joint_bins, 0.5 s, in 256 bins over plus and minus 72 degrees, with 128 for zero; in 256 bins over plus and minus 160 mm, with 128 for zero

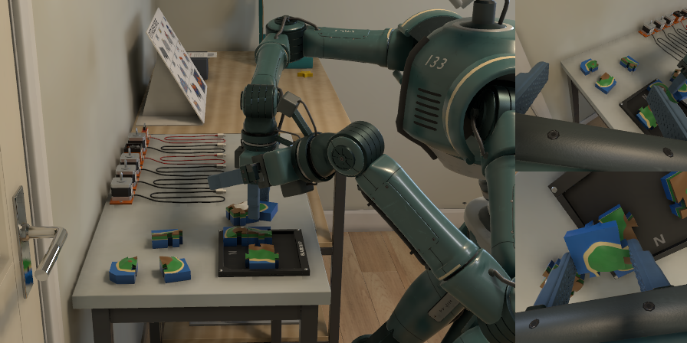R joints 92 24 -102 105 -91 80 -81, 411 -52 71, 1 -1 -100, 32 95 -1, 57. L joints 8 50 13 132 -102 65 -13, 448 236 246, 70 -60 -40, -68 -73 -10, 110. Torso joints 352. Base. Camera 477 1352 673, -4 -93 -35, -100 4 0

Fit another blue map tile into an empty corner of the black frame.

126 125 126 138 123 126 113 112 128 128 128 128 128 128 128 255 128 128 128 128
